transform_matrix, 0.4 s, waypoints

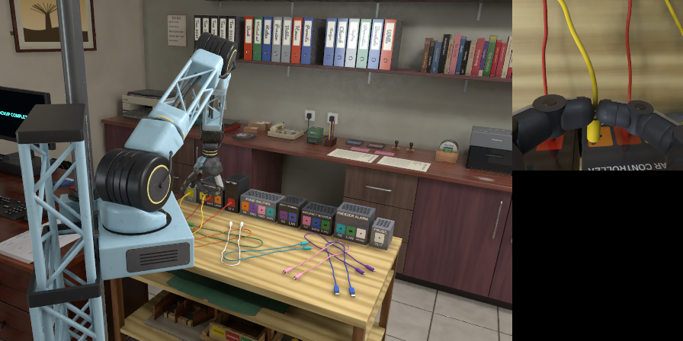R 399 675 901, -3 8 -100, -63 77 8, 0, tips 0 -15 157, 30 108 169, 0 8 159, -30 107 170. Base. Camera -9 -986 1565, 33 89 -31, 94 -34 4
matrix: -0.777 -0.629 -0.027 0.399 -0.629 0.774 0.076 0.675 -0.027 0.076 -0.997 0.901; gripper: 0.000; thumb: 0.000 -0.015 0.157; index: 0.030 0.108 0.169; middle: 0.000 0.008 0.159; ring: -0.030 0.107 0.170
base: 0.000 0.000 0.000

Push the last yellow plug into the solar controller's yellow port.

matrix: -0.703 -0.710 -0.026 0.362 -0.710 0.700 0.082 0.740 -0.040 0.076 -0.996 0.871; thumb: 0.000 -0.012 0.156; middle: 0.000 0.004 0.157; ring: -0.030 0.107 0.169
